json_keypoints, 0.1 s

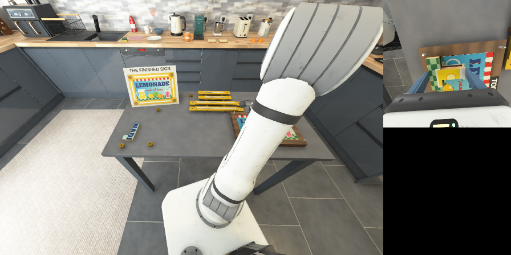R 320 -307 75, 0 1 -100, 94 -33 0, 88. Base. Head -18 50. Camera -4 126 595, 61 -20 -77, -31 -95 0
{"arm": {"points": [319.7, -307.9, 195.4, 268.7, -288.7, 75.6, 370.8, -324.5, 75.2]}, "base": [0.0, 0.0, 0.000], "head": [-0.311, 0.874]}

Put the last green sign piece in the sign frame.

{"arm": {"points": [317.7, -314.5, 177.2, 270.9, -298.3, 57.4, 363.9, -330.0, 57.1]}, "base": [0.0, 0.0, 0.001]}
